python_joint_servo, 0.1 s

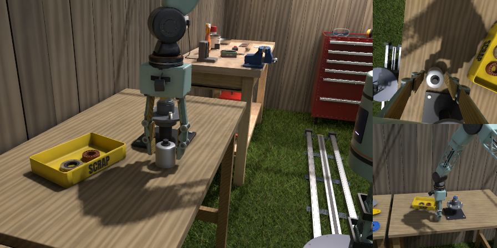R joints -31 51 100 0 29 122, 712 414 51, 0 0 -100, 100 -1 0, 74. Torso joints 229. Base. Camera 423 1234 460, 25 -90 -36, -96 -28 3
arm.servo_j([-0.545, 0.892, 1.750, -0.001, 0.502, 2.131])
arm.gripper.move(0.074)
torso.move(0.229)
base.move(0.000, 0.000, 0.000)

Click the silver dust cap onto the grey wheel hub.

arm.servo_j([-0.545, 0.891, 1.750, -0.001, 0.502, 2.131])
arm.gripper.move(0.034)
